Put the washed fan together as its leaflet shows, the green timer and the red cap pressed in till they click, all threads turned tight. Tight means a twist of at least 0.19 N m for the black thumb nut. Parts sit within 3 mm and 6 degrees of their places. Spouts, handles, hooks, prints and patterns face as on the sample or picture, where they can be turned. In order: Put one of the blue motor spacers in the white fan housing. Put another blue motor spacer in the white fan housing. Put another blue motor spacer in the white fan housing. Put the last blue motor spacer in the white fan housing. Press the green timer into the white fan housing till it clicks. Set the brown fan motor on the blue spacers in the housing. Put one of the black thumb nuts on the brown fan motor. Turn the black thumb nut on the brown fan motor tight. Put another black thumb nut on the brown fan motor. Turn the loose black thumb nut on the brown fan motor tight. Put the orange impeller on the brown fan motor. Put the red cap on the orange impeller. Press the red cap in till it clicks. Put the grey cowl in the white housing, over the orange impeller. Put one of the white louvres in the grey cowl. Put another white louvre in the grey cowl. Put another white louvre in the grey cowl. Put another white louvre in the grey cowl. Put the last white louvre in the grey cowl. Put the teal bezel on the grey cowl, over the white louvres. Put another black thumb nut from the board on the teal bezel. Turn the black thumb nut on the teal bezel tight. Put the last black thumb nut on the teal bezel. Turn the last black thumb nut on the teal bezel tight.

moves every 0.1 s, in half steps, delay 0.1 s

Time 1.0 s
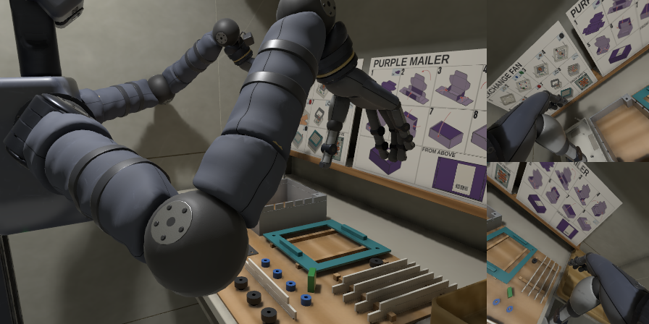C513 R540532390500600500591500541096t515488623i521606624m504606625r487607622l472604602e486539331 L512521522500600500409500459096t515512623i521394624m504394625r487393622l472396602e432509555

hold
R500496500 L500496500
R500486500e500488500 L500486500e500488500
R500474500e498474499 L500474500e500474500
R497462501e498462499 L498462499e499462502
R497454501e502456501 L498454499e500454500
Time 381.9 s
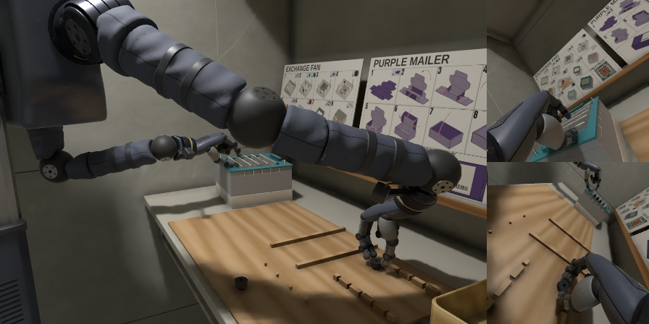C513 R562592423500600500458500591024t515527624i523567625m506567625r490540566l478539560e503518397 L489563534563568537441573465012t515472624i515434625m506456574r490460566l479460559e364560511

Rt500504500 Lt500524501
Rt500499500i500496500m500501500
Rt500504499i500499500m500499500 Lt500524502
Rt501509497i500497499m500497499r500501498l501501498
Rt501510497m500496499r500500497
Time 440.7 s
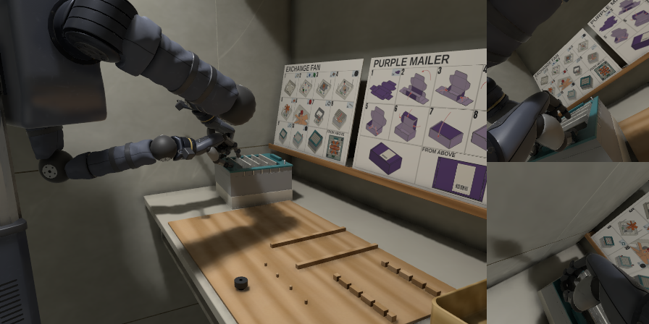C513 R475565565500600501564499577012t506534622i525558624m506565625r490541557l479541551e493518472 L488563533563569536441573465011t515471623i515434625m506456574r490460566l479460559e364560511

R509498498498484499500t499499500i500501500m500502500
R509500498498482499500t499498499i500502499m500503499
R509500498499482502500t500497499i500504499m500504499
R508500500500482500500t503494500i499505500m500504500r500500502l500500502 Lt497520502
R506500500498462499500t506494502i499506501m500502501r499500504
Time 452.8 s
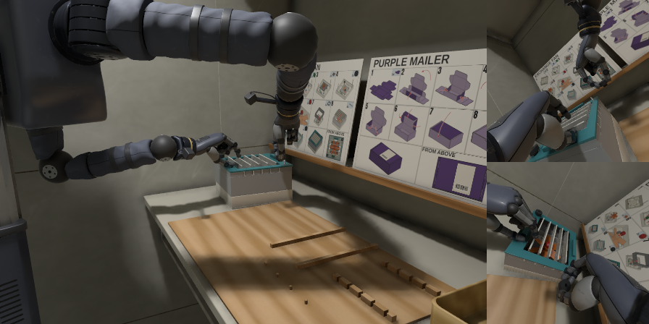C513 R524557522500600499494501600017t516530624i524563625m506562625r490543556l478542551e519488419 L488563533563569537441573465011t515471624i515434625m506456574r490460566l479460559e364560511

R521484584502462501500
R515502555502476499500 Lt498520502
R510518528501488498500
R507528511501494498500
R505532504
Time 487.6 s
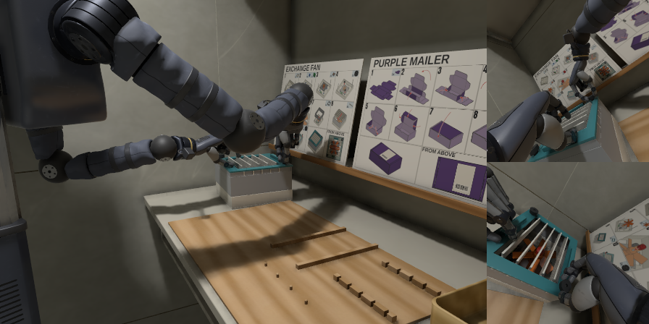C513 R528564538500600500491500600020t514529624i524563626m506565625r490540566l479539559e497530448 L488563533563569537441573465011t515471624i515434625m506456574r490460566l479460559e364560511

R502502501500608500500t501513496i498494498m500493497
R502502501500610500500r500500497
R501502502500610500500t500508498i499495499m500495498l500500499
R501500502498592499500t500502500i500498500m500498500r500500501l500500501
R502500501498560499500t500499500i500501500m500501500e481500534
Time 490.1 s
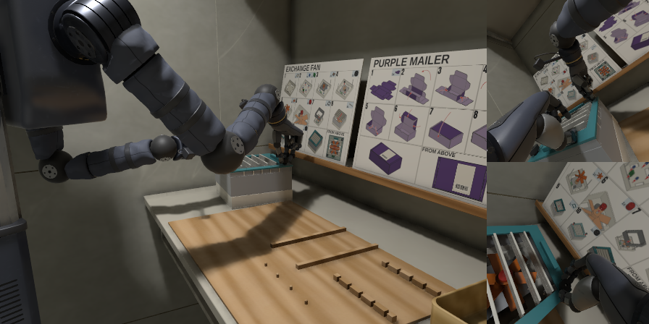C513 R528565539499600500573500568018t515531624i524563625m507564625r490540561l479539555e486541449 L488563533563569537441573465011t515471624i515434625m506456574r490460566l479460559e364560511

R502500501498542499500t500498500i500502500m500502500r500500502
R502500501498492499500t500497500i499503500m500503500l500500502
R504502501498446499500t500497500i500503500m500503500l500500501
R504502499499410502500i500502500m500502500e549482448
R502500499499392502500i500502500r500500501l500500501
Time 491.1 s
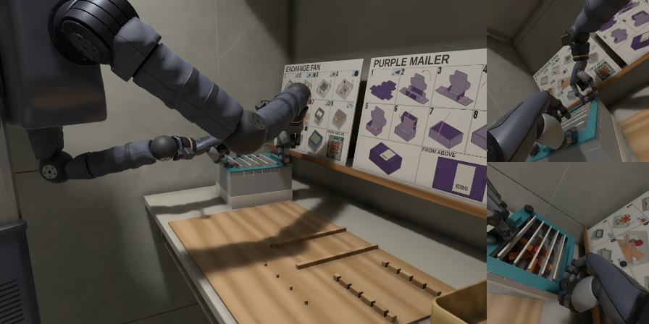C513 R528564538501600499479501598027t515526624i524568626m506568625r490540565l479539559e498530447 L488563533563569537441573465011t515471624i515434625m506456574r490460566l479460559e364560511

R501500502502438501500i500494500m500495500
R501502502502466501500t500504500i500498499m500500499
R502502501t500503499i500497499m500499499
Rt500508498i499495499m500497499r500501498l501500498
Rt500512496i499492498m500494498r500500497
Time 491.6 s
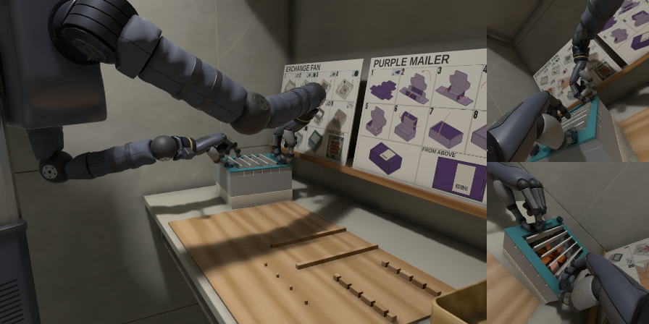C513 R528564538500600501443500582020t516530624i524564626m506565625r490540566l478539559e500521457 L488563533563569537441573465011t515471624i515434625m506456574r490460566l479460559e364560511

R501502502500504500500l501501497
R501502502500524500500t500512497i499492498m499494498r500500497
R501502502498548499500r500500497l501500498
R501502502498574499500i499494498l500500498e478552454
R502502501500594500500t501509498i499496499m500496499r500500497l500500498
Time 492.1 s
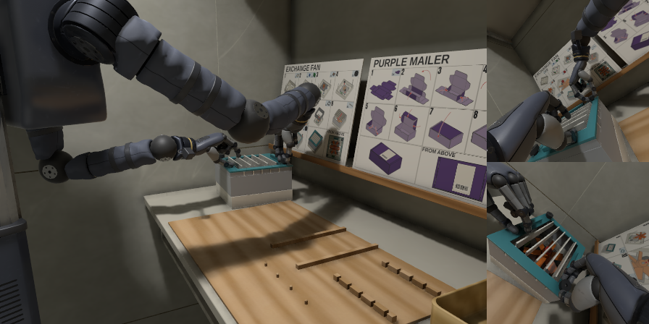C513 R528564538500600499466501594017t515530624i524562626m506564625r491540561l479540556e500525452 L488563533563569537441573465011t515471624i515434625m506456574r490460566l479460559e364560511

R502502501500604500500l500500498e463554464
R502502501500606500500t501511497i499495498m500495498r500500497l500501498
R501504502500610500500t502512497i499493498m500494498r499501498l500501498
R503504503500614500500
R503502503500600500500t501505498i499497499m500497499r500501500
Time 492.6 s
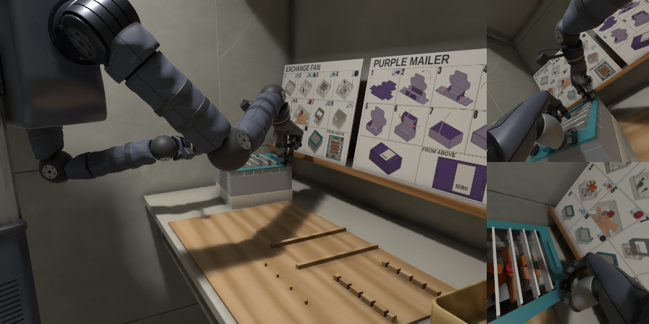C513 R528564539500600500561500579017t515531624i524562625m506564625r490540558l479541552e489539446 L488563533563569537441573465011t515471624i515434625m506456574r490460566l479460559e364560511

R502502501500576500500t500499500i500501500m500501500r501499501l500499501e473504542
R502502501498532499500t500498500i500502500m500502500 Lt498520501
R502502501498482499500t500497500i500503500m500503500
R502502499498436499500t500497500i500504500m500504500
R502500499500404500500m500502500
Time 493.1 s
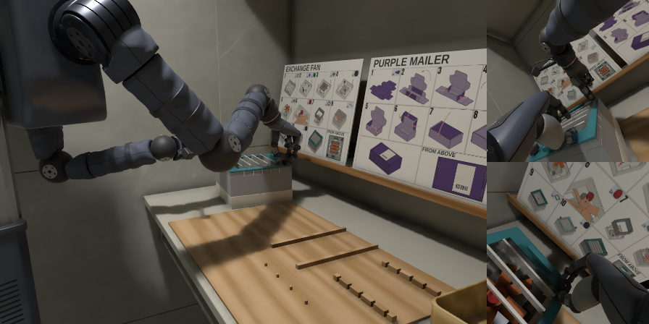C513 R527565539500600500581500558023t515528624i524565626m506567625r491540559l478540553e484541452 L488563533563569536441573465011t515471624i515434625m506456574r490460566l479460559e364560510

R504500501499390502500i500503500r500500502l500500502
R504500501499390502500r499500503l500499504
R504500501502392501500r499500503
R503500503502394501500l501500504
R501500502501400502500t501505500i500494500m500495500r500501505l501500503
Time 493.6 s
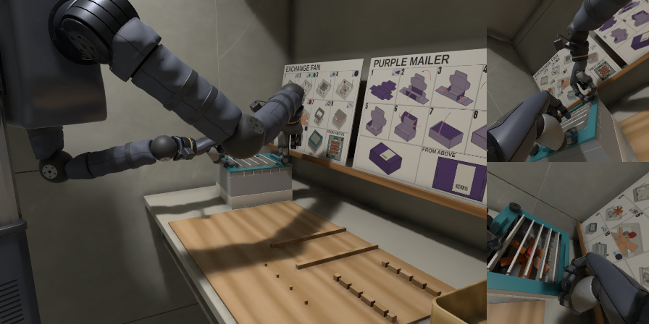C513 R528565538501600499494501600027t514526624i524568626m506568625r490539562l478539557e497532445 L489563533563569537441573465011t515472623i515434625m506456574r490460566l479460559e364560511

R501500502501418502500
R501500502502450501500i500494500m500495500 Lt499519502
R501500502502500501500t500499500i500496500m500499500
R500502500500546500500t499504499i499497499m500498499r500500499
R501502498498578499500t500510497i499496498m500497498r500500497l500500498e470560455
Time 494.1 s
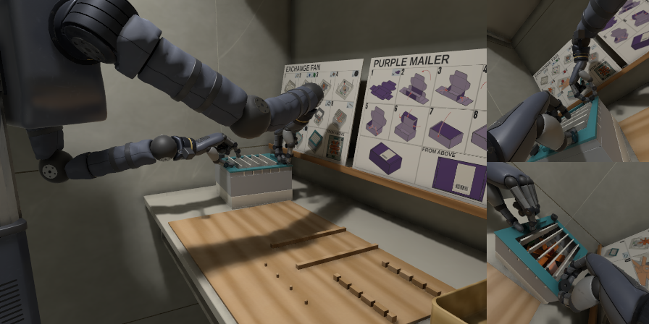C513 R528565539500600500456500590020t515528625i524563626m506564626r490540566l479539559e500523454 L488563533563569536441573465011t515471623i515434625m506456574r490460566l479460559e364560510

R502502501500598500500t501514496i499495498m500494497
R502502501500608500500r500500497l501500497
R502500501500610500500i499494499m499493498r500500497e454548492
R501502502500614500500i498494498l501501497
R501502502500614500500t502508498i499495499m499494498l500500498
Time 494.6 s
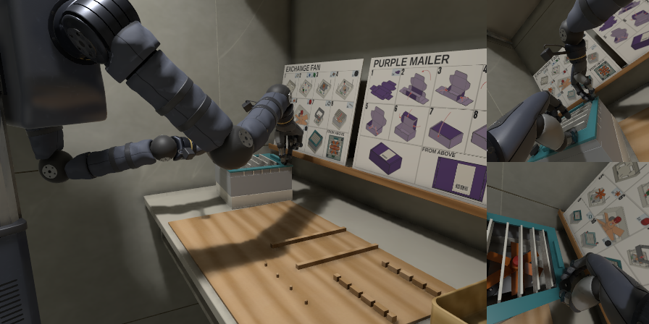C513 R528565539500600500548500588017t514531624i524562626m506565625r491540562l479539556e491538445 L488563533563569537441573465011t515471623i515434625m506456574r490460566l479460559e364560510

R501500502500594500500t501503499i500499499m500498499r500500501l500500501 Lt499519503
R502500501499564498500t501499500i500501500m501501500e481500534 Lt498518503
R504500501499516498500t502498500i500503500m501502500
R504500499498468499500t502497500i500504500m501503499
R504500499498426501500
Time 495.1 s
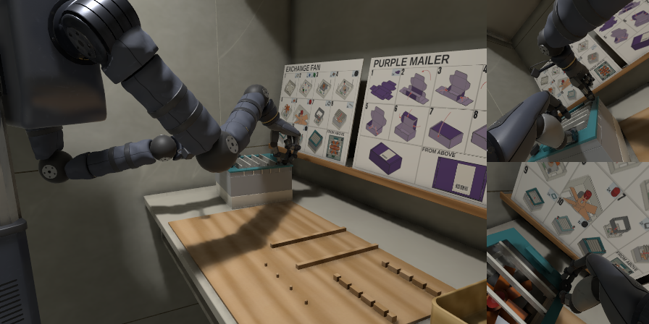C513 R528564539500600500586499552021t514529624i525564625m507566626r491540563l479539557e482541454 L488563533563569536441573465010t516471625i515434625m506456574r490460566l479460559e364560511

R502502499499398502500m500501500
R504502501502390501500i500502500r500500501l500500501 Lt498520501
R504502501502392501500t500500501i499498500r499500503l500500503
R503500503502408501500t500503501i499495500m499495500
R503500503501430502500i499495500
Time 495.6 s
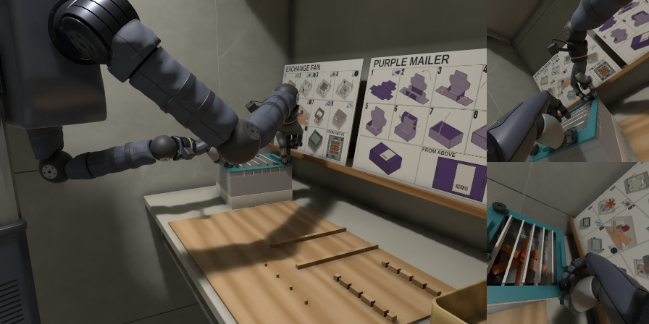C513 R528565538501600499511500599024t514528624i524566625m507568625r490540564l479539558e494535444 L488563533563569537441573465011t515471624i515434625m506456574r490460566l479460559e364560511

R501500502501474502500t500505500i499500500m500495500r500500501
R500502500502522501500t500501500i500499500m500499500
R500502500500564500500t500506498i499496499m500498499l500500499
R499504502498590501500t502510497i499493498m500496498r500500497l500500497
R501504502500604500500t502512496i499492498m500493497l501500497
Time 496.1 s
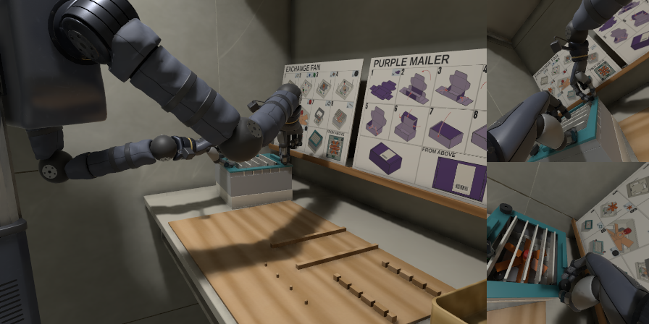C513 R528565538500600500522500598018t514530624i524564626m506565626r490540566l479539559e495534444 L488563533563569537441573465011t515471624i515434625m506456574r490460566l479460559e364560511

R501502502500614500500r500500497
R501502502500604500500t505512497r500500497l501501498 Lt498520501
R501502502501578498500t506512497i498493498l501500498
R501500502498548499500t508512497r500500497l500500498
R501500502498522499500t509512497r500500497l500500498
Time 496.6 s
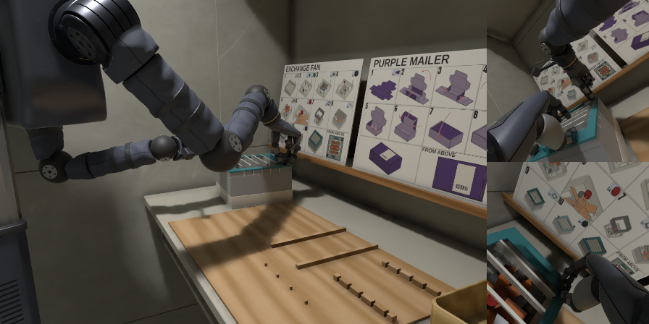C513 R528565539500600501589499546016t510531624i524562625m507564625r490540561l479540555e484541452 L488563533563569537441573465011t515471623i515434625m506456574r490460566l479460559e364560511

Re503496503 Lt498520502
Rt510513497m499494498r500501497l500501498
hold
R502500501499496502500t505506499i499497499m500497499r500500499
R500500500500490500500t499500500i500499500m501500500r500499501l500499501
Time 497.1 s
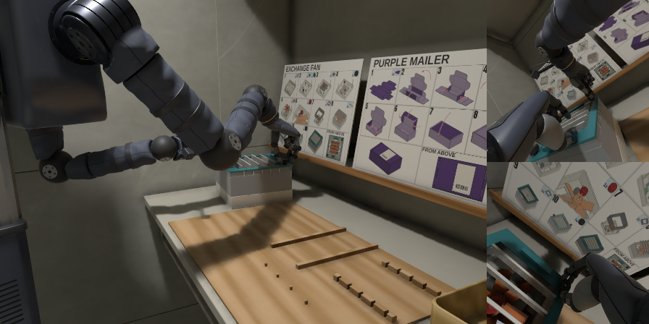C513 R528565539500600500591500542017t511531624i524562625m506564625r490541558l479540552e484540454 L488563533563569537441573465011t515471623i515434625m506456574r490460566l479460559e364560511

R500500500500480500500t500498500i500501500m501502500
R500500500500470500500t500497500i500503500m500503500
R502500501500448500500t500496500i500503500m500504500
R502502501499414502500t500497500m500502500
R502502499499394502500t501498500i500502500r500500501l501500501
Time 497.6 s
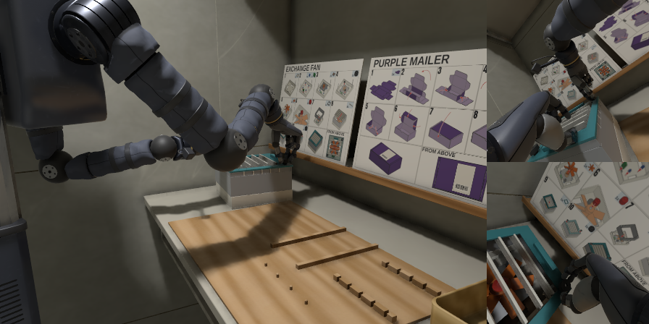C513 R527564539500600500570500571024t510527624i524566626m507568625r490540559l478539553e487540449 L488563533563569537441573465011t515471623i515434625m506456574r490460566l479460559e364560511

R502500499500392500500t503499500r500500502l500500503
R504500499502402501500t505505501i499494500m499495500r500501507l501500506 Lt499519503
R504500501502422501500 Lt499519503
R501502502502454501500t502505500m499495500
R499504502499504502500t501506500i500499499m500500499l500500501
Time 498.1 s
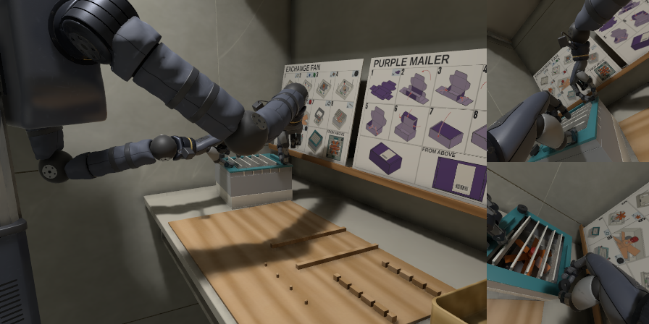C513 R528564538501600500492500600020t515530625i524565627m506564626r490540565l479539559e498530444 L488563533563569537441573465011t515471625i515434625m506456574r490460566l479460559e364560511

R500504500499548502500t501512496i499492497m500495498
R500504500500578500500t503525491i498485495m500489495r500500497l500500497
R500504500500596500500t506535483i497479492m499482492 Lt498520501
R501504502500608500500i496479492m499481491
R503502503500610500500t512533485m499480491r500500497l501501498
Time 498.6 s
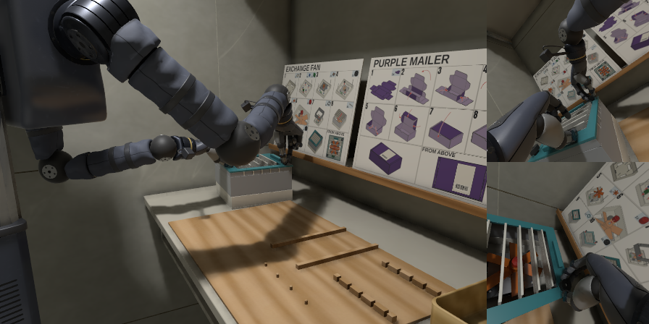C513 R527565538500600500550500587014t508534623i525561625m506565625r490540563l479539557e494535443 L488563533563569537441573465011t515471625i515434625m506456574r490460566l479460559e364560511

R504502501500592500500t515533485i496483493l501501498
R504502499500566500500t519533485r500500497l501501498
R505500497498536499500t521534484i497485494m497479490r500500497l500500498 Lt497520501
hold
Rt519534484m496477489r500501497l500500498
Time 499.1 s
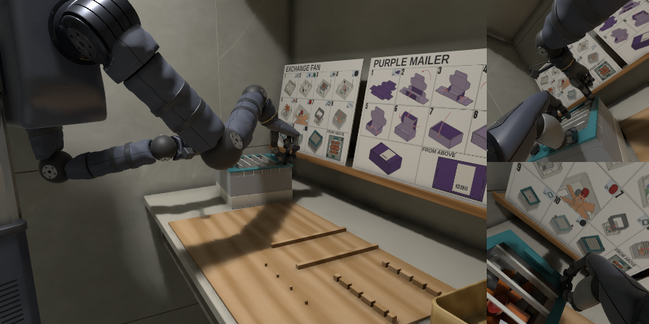C513 R527565539500600501591499542013t507534623i524557624m509566625r491540559l479540554e485540453 L488563533563569536441573465011t516471624i515434625m506456574r490460566l479460559e364560510

hold
Rt515527489i497490496m496481492 Lt497521502
R506500495498494499500t505510498i499497499m498494498r500499501
R506500495498486499500t499500500i500501500m500501500l500500501
R506500493499482502500t499498500i500502500m500502500
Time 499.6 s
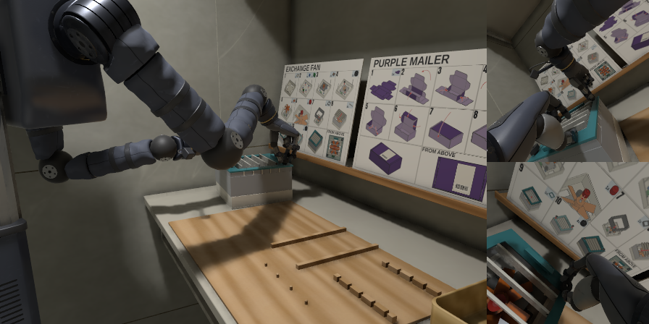C513 R527565539501600500589499545014t508533624i525559625m510567626r491541558l479540553e485540453 L488563533563569536441573465011t516471624i515434625m506456574r490460566l479460559e364560510

R507500496499482502500t499497500i500503500m500503500
R507500498500482500500t499496499i500503499m500503499
R505500497500476500500t503494500i499506500m498504500r500500502l500500502
R502502499499440502500t506495501i499506500m498500500l500500503
R504502501500402500500t506497501i498506500m497497500r499501504l500500503 Lt497520501
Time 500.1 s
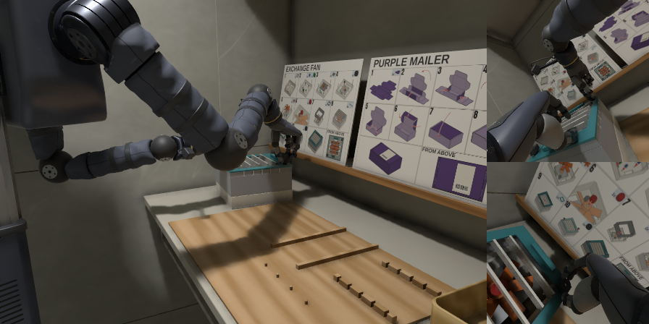C513 R527564538500600500577500564026t508527623i525566625m509572625r491540560l478540554e487539449 L488563533563569536441573465011t515471624i515434625m506456574r490460566l479460559e364560511

R506500500500390500500t505499501i499502500r499500504l500500503
R504500499502392501500t503504500i499498500m499497500r500500505l501499504
R503498503502410501500t502506500m499495500r500500504 Lt498520502
R503498505502434501500i500496500m500495500
R501500502502478501500t500504500i500501500m500500499
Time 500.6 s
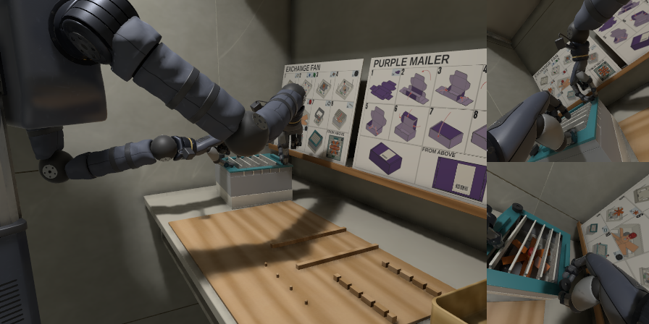C513 R528564538501600499496501600022t515529624i523567625m506567626r490540566l479539560e498530443 L489563533563569537441573465011t514471624i515434625m506456574r490460566l479460559e364560511

R502502501502526501500i500499500m500498499 Lt498520502
R500502500499566502500t502516495i499494498m499492497r500500498l500500498
R499502502499590502500t504527489i498486496m499484494r500500497 Lt498520502
R499502504500602500500t505533484i498483494m499482492l500500497e459540511
R501500504501610498500t507531485r500500497l501500497
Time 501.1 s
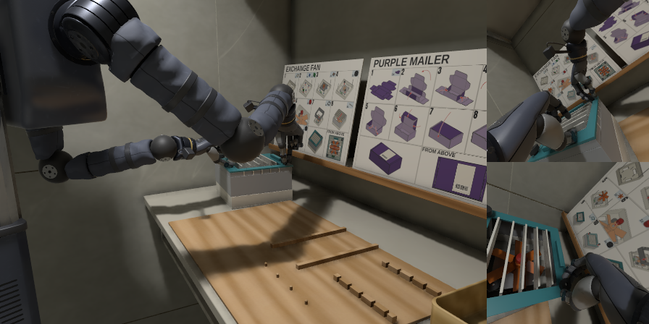C513 R528565538499600499541501591015t512534623i524565625m506564625r490540564l479539558e496533442 L489563533563569537441573465011t515471624i515434625m506456574r490460566l479460559e364560511

R501500504501602498500t510531485i498484494m499482492r500500497
R504500501501580498500t515531486i497487496m499480492l501501498
R504498501500550500500t519530486m499480491r500500497l500500498
R502498501498522499500t521529486i496487495l500500498
hold
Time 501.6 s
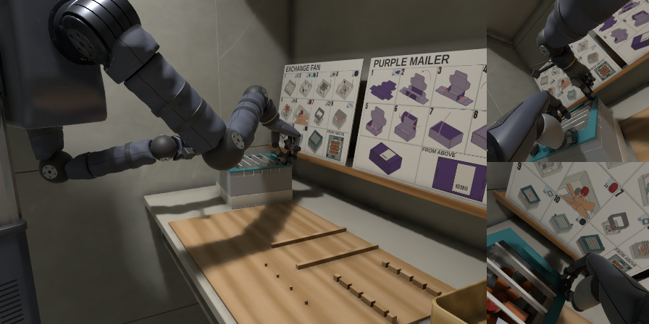C513 R528565538500600501590500543010t504537622i525561624m506563625r490540560l479540555e486540452 L488563533563569537441573465011t515471624i515434625m506456574r490460566l479460559e364560511

Rt522530486i496486495m499483492r500501497l500501498
hold
Rt522531485i496485494l500501498
hold
R501498502t522531484i495483493r499501499l500501499
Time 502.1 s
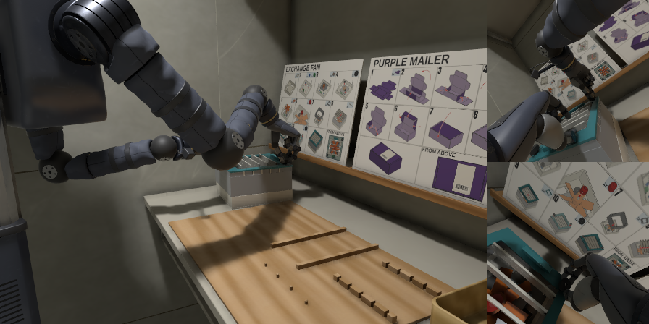C513 R528565538501600500591499542011t507536622i525562625m505561624r490541557l479541552e485540452 L488563533563569537441573465011t515471624i515434625m506456574r490460566l479460559e364560511

hold
Rt523532484m501486493
Rr500502499
hold
Rt517525489i497486495m499489495r500501500
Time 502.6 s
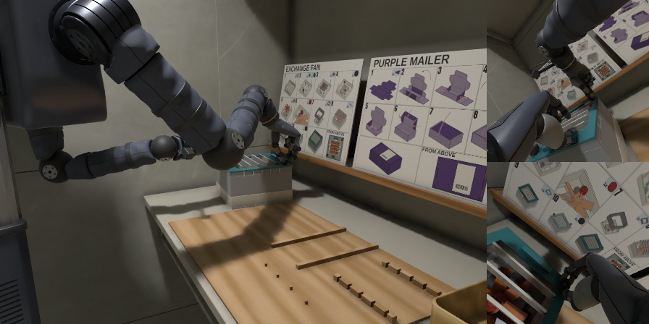C513 R528565538500600500591500542012t508535623i525564625m506561624r490543556l478542551e486540452 L489563533563569537441573465011t514471624i515434625m506456574r490460566l479460559e364560511

R501498504499494502500t506509498i498495499m499496499r500499500 Lt499520501
R501496504500488500500t499499500i500501500m499501500
R501496504500484500500t500498500i500502500m500502500r500499500
R499498502500484500500t500497500i500503500m500503500 Lt499520502
R499498502500484500500t501497500i500504500m500504500
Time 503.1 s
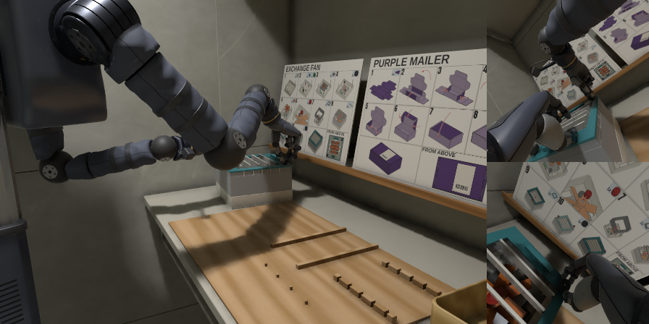C513 R528564538500600500586500552017t507532623i525565625m505563625r490542556l478542551e487539451 L489563533563569537441573465011t515471623i515434625m506456574r490460566l479460559e364560511

R499502502500476500500t505493500i499504500m501505500r500500503l501498502
R501504502499440502500t506494501i499501500m501506500r500499503l501497503
R502504499498404501500t506496501m501503500r500499507l500498505
R505502497500394500500t504499501m501500500
R504502499502396501500t503501500m500499500r500499506l500500505
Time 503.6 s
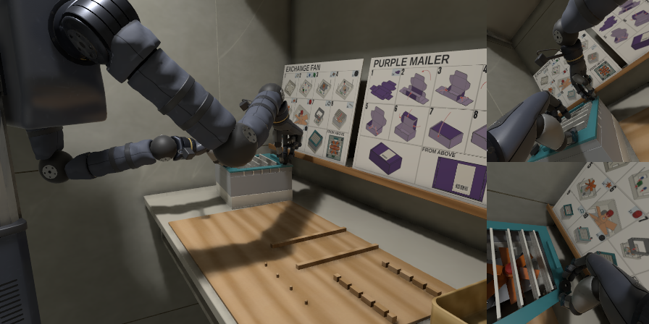C513 R527564538500600499545501589028t513525624i524568625m506570625r490541561l478539555e493536444 L488563533563569537441573465011t515471624i515434625m506456574r490460566l479460559e364560511

R504500501502412501500t502505500i500496500m500495500
R502502501502434501500 Lt499519502
R502502501499476502500m500495500r500500501
R502502501499524502500t500498500i500496500m500495500
R500504500500562500500m500495500
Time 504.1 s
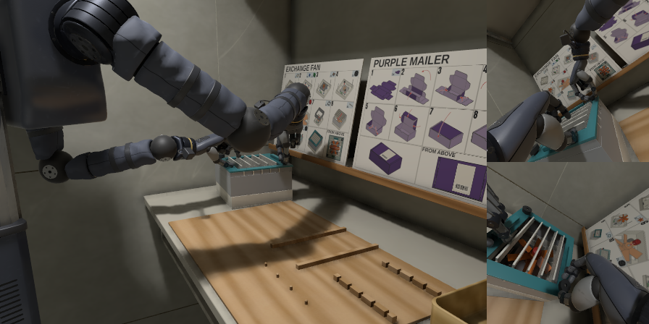C513 R528564538500600500494500600021t515529624i524565625m506565625r490540566l478539559e500529444 L488563533563569537441573465011t515471624i515434625m506456574r490460566l479460559e364560511

R500504500500586500500i500496500m500500499
R500504500500600500500t500506499i499499499m500496498
R502504501500610500500t502521494i498493497m499489495r500501498l501500498
R504502501500604500500t504533487i497486494m499482492r500500497
R504500499498582499500t504533485i497483494m499480491l501501497
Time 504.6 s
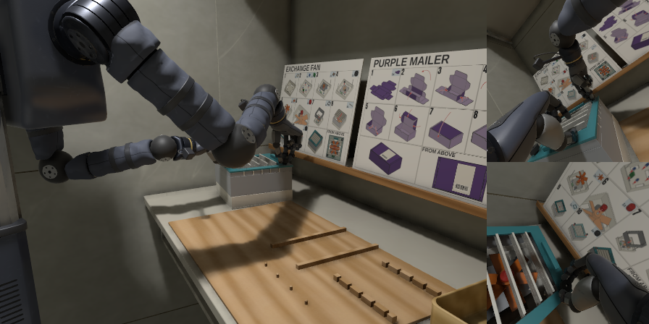C513 R527565539500600501572500569016t515532623i524562624m506565625r490540565l479539558e492537445 L488563533563569537441573465011t516471624i515434625m506456574r490460566l479460559e364560511

R505500497498554499500t505529488i498486495m499481492r500500497
Rt508532485i497487495m498479490r500500497l501500498 Lt497519502
R506500493498506499500t511532485m498478490r500500497l500500498
R506500493498502499500r500500497l500500498
R506500495t512532485l500500498 Lt496519502
